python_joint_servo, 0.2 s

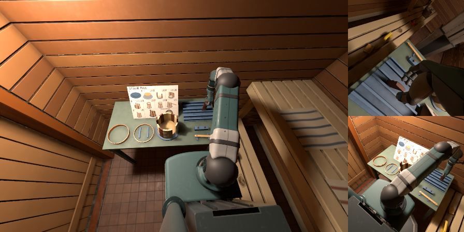R joints 15 66 63 67 164, 635 -162 964, 37 7 -93, -93 3 -37, 30, tips 15 24 124, 24 69 125, 6 69 125. Torso joints 807. Base. Head -4 58. Camera 9 168 1744, 53 -4 -85, -7 -100 0
arm.servo_j([0.266, 1.154, 1.094, 1.169, 2.864])
arm.gripper.move(0.030)
arm.move_thumb(0.015, 0.024, 0.124)
arm.move_index(0.024, 0.069, 0.125)
arm.move_middle(0.006, 0.069, 0.125)
torso.move(0.807)
base.move(0.000, 0.000, 0.000)
head.move(-0.067, 1.011)

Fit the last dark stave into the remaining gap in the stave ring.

arm.servo_j([0.266, 1.194, 1.074, 1.149, 2.869])
